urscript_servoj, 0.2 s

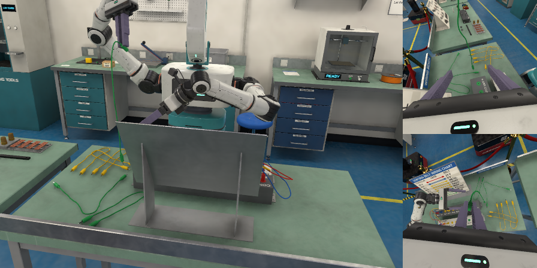R joints 157 40 -96 76 -56 108 69, 395 -216 555, 46 19 -87, -30 -89 -35, 12. L joints 90 18 -65 79 -66 73 -34, 477 -105 295, -10 -76 -64, -99 12 1, 109. Torso joints 354. Base. Camera 1547 274 725, -91 -15 -39, -18 98 3
servoj([2.7378, 0.6956, -1.6742, 1.3287, -0.9709, 1.8848, 1.2028]) # right
rq_move(230) # right
servoj([1.5737, 0.3137, -1.1377, 1.3864, -1.1484, 1.2725, -0.6004]) # left
rq_move(38) # left
set_torso([0.354])
set_base([0.000, 0.000, 0.0000])

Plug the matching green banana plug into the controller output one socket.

rq_move(255) # right
set_base([0.000, 0.000, 0.0001])
